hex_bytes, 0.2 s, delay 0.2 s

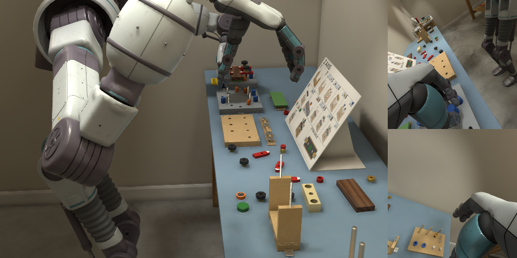R 120 344 1015, 1 100 1, 97 -1 -24, 119, tips 21 -14 152, 30 130 154, 6 130 155. L 101 796 2178, -1 100 0, -2 0 100, 11, tips 21 -42 153, 34 -73 154, 9 -74 154. Base. Camera 1696, -1 42 91, 100 3 0

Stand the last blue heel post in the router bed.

80080080080080080000080080080080080080080080080081082980E800800800FFF800800800800800800800800800800800800
